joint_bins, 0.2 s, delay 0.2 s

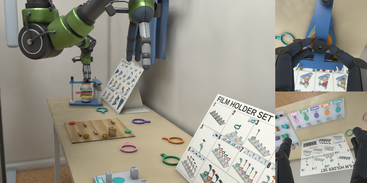R joints 38 -4 135 -35 -105 -137, 301 -469 402, 0 1 -100, 14 99 1, 126, tips 0 -75 146, 12 74 147, -12 74 147. L joints 50 13 72 -29 -57 -131, 374 642 158, 0 -2 -100, 0 100 -2, 35, tips 0 26 144, 12 -27 146, -12 -26 146. Torso joints 840. Base. Camera 48 -1145 481, 34 91 -22, 94 -34 3

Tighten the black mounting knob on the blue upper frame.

128 128 128 128 128 128 255 128 128 128 128 128 128 128 128 128 128 127 135 130 123 125 80 128 128 128 128 128 128 128 128 128 128 128 128 128
